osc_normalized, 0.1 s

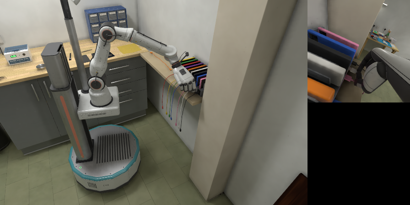R 684 -177 924, 26 2 -97, 26 -96 5, 0, tips 24 57 154, 26 76 156, 9 64 89, -14 60 79, -31 59 72. Base. Camera 241 -1273 1728, 13 78 -61, 98 -18 -1

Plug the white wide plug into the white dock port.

[-0.007, -0.004, -0.001, 0.000, 0.000, 0.000, 1.00, 0.000, 0.000, 0.000, 0.000, 0.000, 0.000, 0.000, 0.000, 0.000, 0.000, 0.000, 0.000, 0.000, 0.000, 0.000, 0.000, 0.000, 0.000]
